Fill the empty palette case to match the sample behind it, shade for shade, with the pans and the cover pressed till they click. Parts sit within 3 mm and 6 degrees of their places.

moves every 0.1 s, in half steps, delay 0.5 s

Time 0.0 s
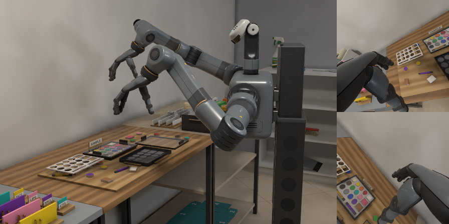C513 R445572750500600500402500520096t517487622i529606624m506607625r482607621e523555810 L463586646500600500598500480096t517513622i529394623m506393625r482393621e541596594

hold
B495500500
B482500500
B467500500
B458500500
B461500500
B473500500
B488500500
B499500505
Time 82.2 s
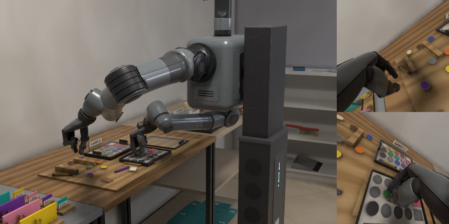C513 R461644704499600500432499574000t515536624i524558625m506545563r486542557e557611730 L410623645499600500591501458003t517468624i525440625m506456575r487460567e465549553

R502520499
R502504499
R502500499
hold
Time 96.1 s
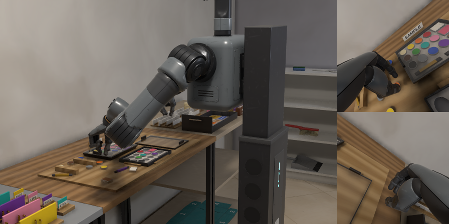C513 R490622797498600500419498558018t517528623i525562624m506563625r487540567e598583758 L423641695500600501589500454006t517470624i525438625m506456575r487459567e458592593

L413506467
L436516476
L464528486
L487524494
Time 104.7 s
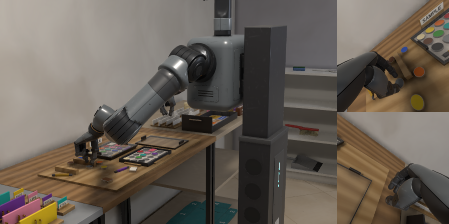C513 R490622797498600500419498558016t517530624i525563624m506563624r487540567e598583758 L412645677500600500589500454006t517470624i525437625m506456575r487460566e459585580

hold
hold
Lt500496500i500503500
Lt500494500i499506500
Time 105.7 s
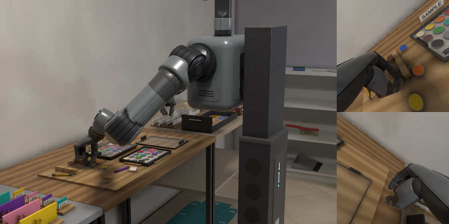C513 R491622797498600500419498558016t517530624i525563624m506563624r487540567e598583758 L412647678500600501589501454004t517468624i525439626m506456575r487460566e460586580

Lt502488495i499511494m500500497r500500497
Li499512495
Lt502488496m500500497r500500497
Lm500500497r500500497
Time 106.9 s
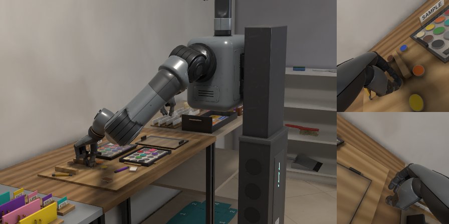C513 R490622797498600500419498558016t517530624i525563624m506563624r487540567e598583758 L412647678499600501589501454000t516465624i524443625m506456569r487460561e460586580

L595494537m500499498r500499499e509526525
L599498540
L599500540
L598500538
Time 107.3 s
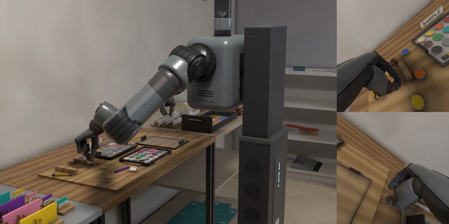C513 R490622797498600500419498558016t517530624i525563624m506563624r487540567e598583758 L413641678500600501589501454000t515465624i524443625m506456566r487459558e459585579

L601498539500502500500
L599500537e520534547
L594506536e521530549
L568518526
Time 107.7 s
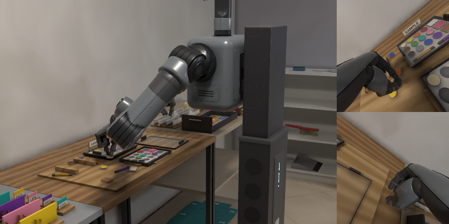C513 R490622797498600500419498558016t517530624i525563624m506563624r487540567e598583758 L435638686500600501589501454000t515465624i524443625m506455563r486458556e462591584

L542528515
L519520507
hold
L500500500
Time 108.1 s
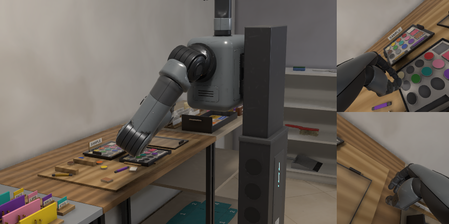C513 R490622797498600500419498558016t517530624i525563624m506563624r487540567e598583758 L457638695499600500588501453000t515465624i524443625m506455563r486458556e467599593

hold
L500502500
L500508500
L500514500
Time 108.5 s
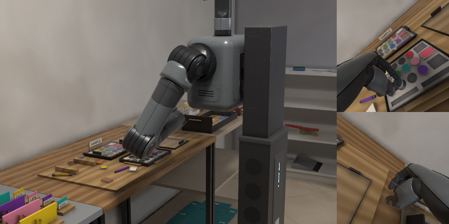C513 R490622797498600500419498558016t517530624i525563624m506563624r487540567e598583758 L467643699499600500588501453000t515465624i524443625m506455563r486458556e470603599

L500516500
L500514500
L502508499
hold
L500500500
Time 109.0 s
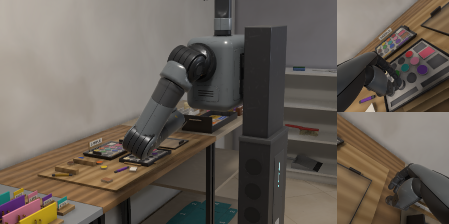C513 R490622797498600500419498558016t517530624i525563624m506563624r487540567e598583758 L467644699500600500588500453000t515465624i524443625m506455563r486458556e471603599

hold
L500502500
L500516500
L500530500
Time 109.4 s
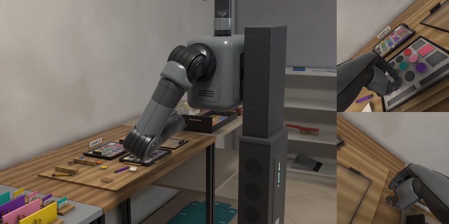C513 R490622797498600500419498558016t517530624i525563624m506563624r487540567e598583758 L468646699500600500588500453000t515465624i524443625m506455563r486458556e471603598

L502536499
hold
R498504504 L502518499
L502502499e494498502
L502500499
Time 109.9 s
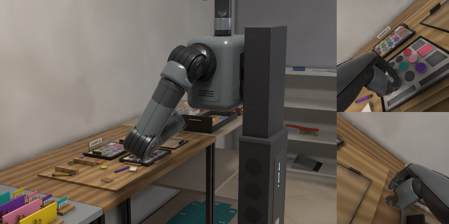C513 R490622797498600500419498558016t517530624i525563624m506563624r487540567e598583758 L467647699499600501588501453000t515466624i524444625m506455563r486458556e471603598

L502500499
hold
L502500499
R498500501
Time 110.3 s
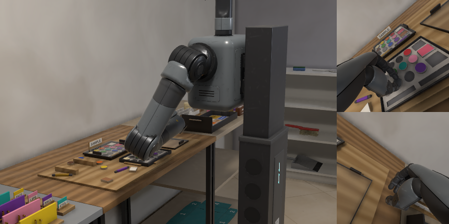C513 R491622796498600501419498558016t517530624i525563624m506563624r487540567e598583757 L467647699499600501588501453000t514466624i524444625m506455563r486458556e472603598

Li499511496
L500498500t503492498i500506497m500501503r500501503
Lt502499499i500499499m500500506r500501505
L500496500t502504500i500495500m500502508r500503507
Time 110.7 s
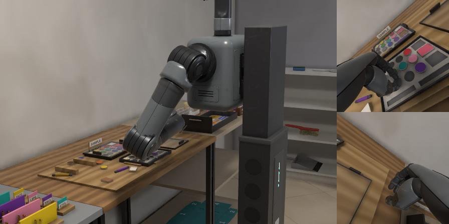C513 R491622797498600500419498558016t517530624i525563624m506563624r487540567e598583757 L468647699499600500588501453000t515466624i524444625m506455563r486458556e471603599

L500494500i500494500m500500506r500502507
L500490500t501504500m500500506r500500506
L494484499i500498500r500499503
L471474496
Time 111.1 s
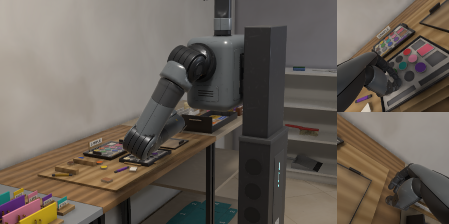C513 R490622797498600500419498558016t517530624i525563624m506563624r487540567e598583758 L468647699500600500588501453000t515466624i524443625m506455564r487458557e471603599

L441472491
R499500498 L417482491
L404494490t500499500e468472481
L400500488e466468482
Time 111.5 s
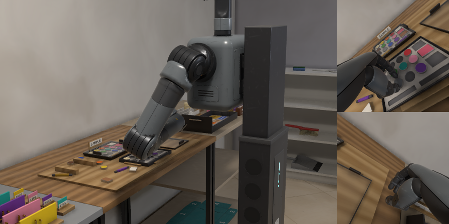C513 R490622797498600500419498558016t517530624i525563624m506563624r487540567e598583758 L468646699500600500588500453005t517469624i525439625m506456571r487461565e471603599

L400502488e472470483
L400500490e475472488
L401502489e476474492
L400502488e476476497
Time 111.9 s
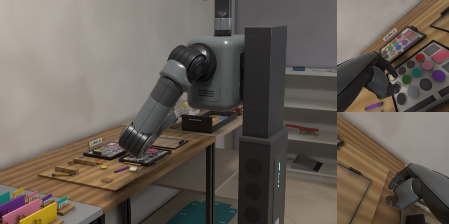C513 R490622797498600500419498558016t517530624i525563624m506563624r487540567e598583758 L456640697500600500588500453007t517470623i525437625m506456575r487460566e467600596

L398500489e477476501
L400500490e477476506
L401502489e478478510
L401504489e477480513
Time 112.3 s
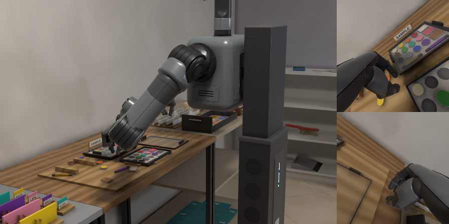C513 R490622797498600500419498558016t517530624i525563624m506563624r487540567e598583758 L434640695500600500588500453006t517469623i525437625m506456575r487460566e460593593

L408506489
L434516491
L463526496
L487524499
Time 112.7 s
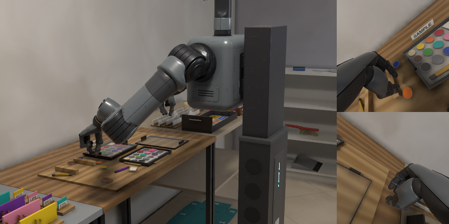C513 R490622797498600500419498558016t517530624i525563624m506563624r487540567e598583758 L411640693500600500588500453006t517469623i525437625m506456575r487460566e455588593

L497518499
L502516499
L502514499
hold
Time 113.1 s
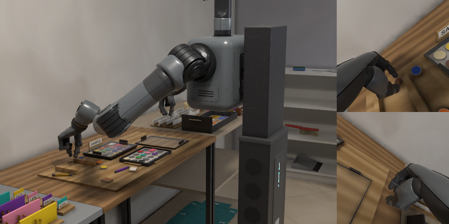C513 R490622797498600500419498558016t517530624i525563624m506563624r487540567e598583758 L392642691500600501589500454006t517469623i525437625m506456575r487460566e451584597

hold
Lt500498500i500503500
Lt500496500i500504500
Li499505500
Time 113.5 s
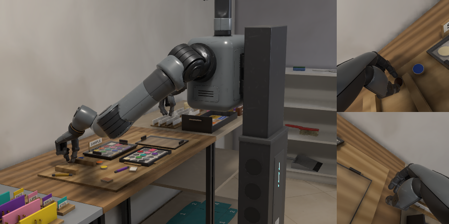C513 R490622797498600500419498558016t517530624i525563624m506563624r487540567e598583758 L390647690500600501589501454006t517469623i525437625m506456575r487460566e451586598

L500504500t500495500i499506500
Lt500495500i499507500
Lt500495500i499508499
Lt500494500i499508499
Lt501496499i500506498
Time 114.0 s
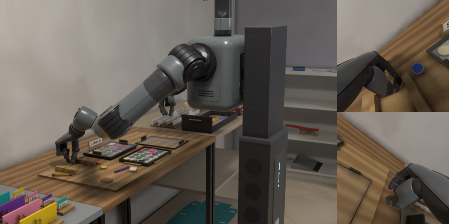C513 R490622797498600500419498558016t517530624i525563624m506563624r487540567e598583758 L390647691499600501589501454004t516468624i525439625m506456575r487460566e451586598

Lt501492497i499509496m500500498r500500498
Lt502489496i499512495m500500497r500500497
Lt502488496i499513495
Li499513495m500500497r500500497
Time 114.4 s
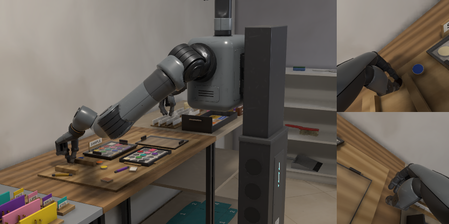C513 R491622797498600500419498558016t517530624i525563624m506563624r487540567e598583758 L390647691499600501589502454000t516466624i524444626m506456575r487460566e451586598

Lm500500497r500500497
L502506499m500500497
L502500499m500500497r500500497
L502476499
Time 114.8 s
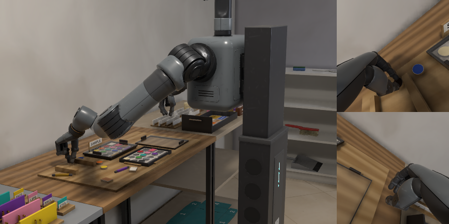C513 R490622797498600500419498558016t517530624i525563624m506563624r487540567e598583758 L390647691499600501589502454000t516466624i524444626m506456572r487459564e451586598

L506454498m500500497r500499497
L532456500
L562472502m500500497r500499498
L583484505e513506479
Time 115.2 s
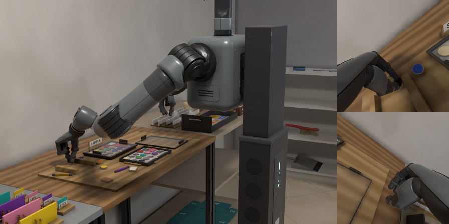C513 R490622797498600500419498558016t517530624i525563624m506563624r487540567e598583758 L390647691499600501589501454000t516466624i524444626m506456569r487459561e451586598

L594494507e517512482
L597500508m500499499r500499499e520518487
L598500506
L598498506
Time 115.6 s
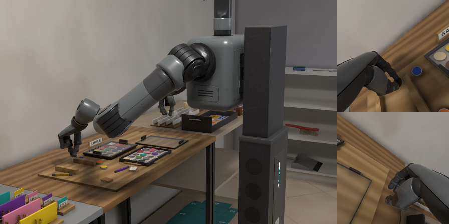C513 R490622797498600500419498558016t517530624i525563624m506563624r487540567e598583758 L393640691499600501589501453000t516466624i524444626m506456566r487459558e451584596

L599500508
L599500508
L598500506e522522507
L598502506e521522510
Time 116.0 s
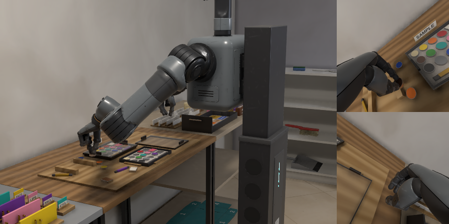C513 R490622797498600500419498558016t517530624i525563624m506563624r487540567e598583758 L415638692499600501588501453000t516466624i524444626m506455564r486458557e455587591

L589508508e523526513
L563520504e521522510
L536526503e515514504
L514518503e507506503
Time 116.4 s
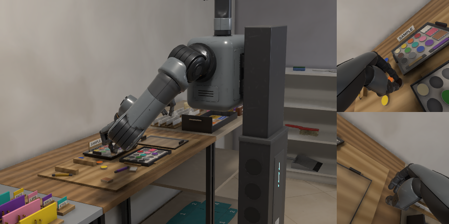C513 R490622797498600500419498558016t517530624i525563624m506563624r487540567e598583758 L435638694499600501588501453000t516466624i524444626m506455563r486457556e461593591

L503508501
hold
hold
L499508498
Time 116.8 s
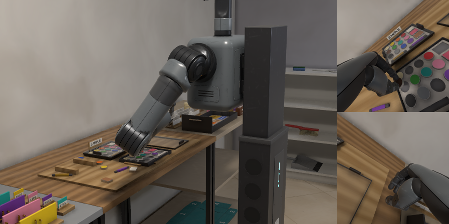C513 R491622797498600500419498558016t517530624i525563624m506563624r487540567e598583758 L454641695499600500588501453000t516466624i524444626m506455563r486457556e465598593

L497516499
L498518501
L500514500
hold
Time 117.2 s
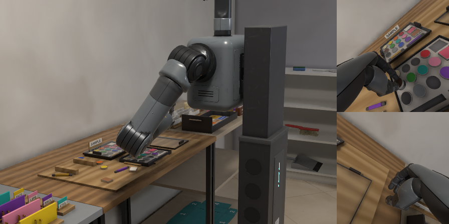C513 R490622797498600500419498558016t517530624i525563624m506563624r487540567e598583758 L455643695500600500588501453000t516466624i524444626m506455563r486457556e466599593

hold
L500518500
L500532500
L502536499
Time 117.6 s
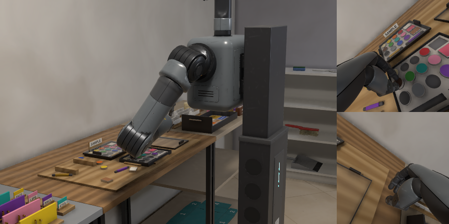C513 R490622797498600500419498558016t517530624i525563624m506563624r487540567e598583758 L455646695500600500588500453000t515466624i524444626m506455563r486457556e467599593

hold
R498504504 L502520499
L502504499
L502500499
